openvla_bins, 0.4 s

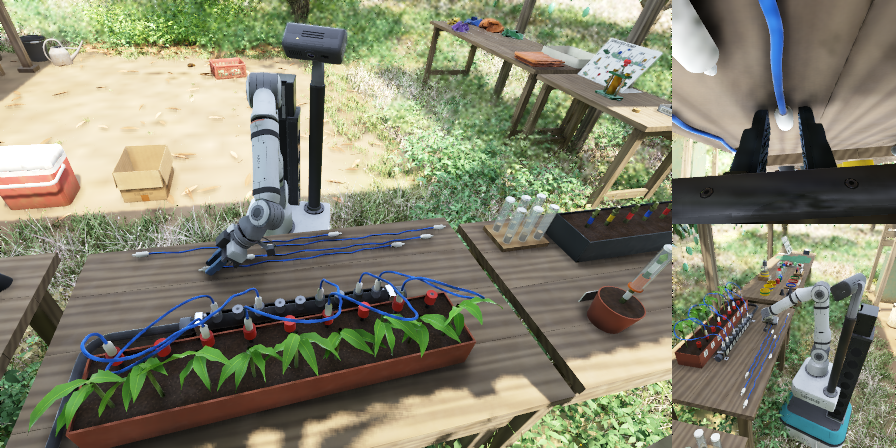R -339 115 938, -73 62 28, 24 63 -74, 23. Base. Camera 726, 6 -77 -64

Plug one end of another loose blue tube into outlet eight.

128 128 128 128 128 128 1 128 128 128
